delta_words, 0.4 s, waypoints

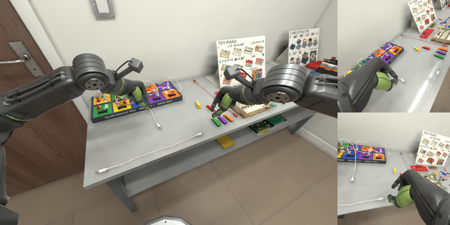R 168 312 354, -36 93 4, 11 -1 99, 10, tips 15 29 124, 15 65 125, 7 43 74, -10 40 66, -21 39 59. L -82 304 376, 38 92 -4, -10 0 -100, 0, tips 14 -41 124, 18 -52 126, 7 -44 69, -10 -41 61, -21 -40 55. Base. Head 6 42. Camera 466, 0 67 74, 100 0 0

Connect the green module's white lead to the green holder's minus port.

R left 49 down 17 away 5 tipaway 1 cw 12 tipleft 1 close 6t500504500i501495500m500500500r500500500l500500500 L right 4 down 23 away 5 tipnear 2 cw 11 tipright 3 open 1t501504500i500496501m500500502r500500502l500500502 B500500500
